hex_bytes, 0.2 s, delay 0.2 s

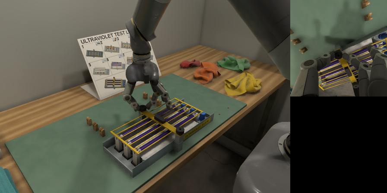R -3 453 718, 3 100 1, 97 -3 25, 22, tips 0 -24 175, 30 95 176, 0 21 178, -30 94 177. Base. Camera 565, 1 50 86, 100 -1 0

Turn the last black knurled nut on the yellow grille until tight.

7FA8017FE8037FF7AFCE88007DF802800800800800824803800800800800800800
